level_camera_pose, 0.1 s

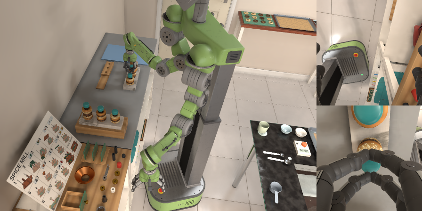R -122 1169 1557, 0 100 1, 99 0 -10, 0, tips 19 -4 145, 18 4 145, -18 6 146, -18 -3 146. L 34 1190 660, 0 100 0, -100 0 -2, 126, tips 18 74 147, 18 -74 147, -18 -74 147, -18 74 147. Base. Camera 1311, 5 70 72, 100 -7 0
R470792639500600501599500490000t500500500i500500500m500500500r500500500 L509797415500600500400500498126t500500500i500500500m500500500r500500500 B500500500

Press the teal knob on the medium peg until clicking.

R471790649500600500599500490000t500530479i500457465m500458466r500542464 L509798415
